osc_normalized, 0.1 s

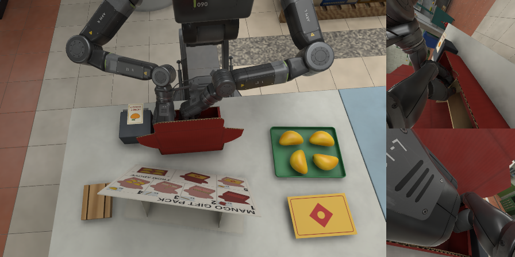R 431 -195 48, 13 -1 -99, 98 -14 13, 13, tips 15 33 124, 24 61 126, 6 60 125, -10 41 63, -22 40 57. L 405 -119 53, 37 -9 -92, 6 100 -8, 0, tips 15 -41 124, 25 -54 125, 6 -54 125, -10 -43 56, -22 -42 51. Base. Camera 799 -111 894, -40 0 -92, 8 100 -3

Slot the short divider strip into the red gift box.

[0.000, 0.000, 0.000, 0.000, 0.000, 0.000, 0.73, 0.000, 0.000, 0.000, 0.000, 0.000, 0.000, 0.000, 0.000, 0.000, 0.000, 0.000, 0.000, 0.000, 0.000, 0.000, -0.004, -0.002, -0.010, 0.000, 0.000, 0.000, 1.00, 0.000, 0.000, 0.000, 0.000, 0.000, 0.000, 0.000, 0.000, 0.000, 0.000, 0.000, 0.000, 0.000, 0.000, 0.000, 0.000, 0.000, 0.000]
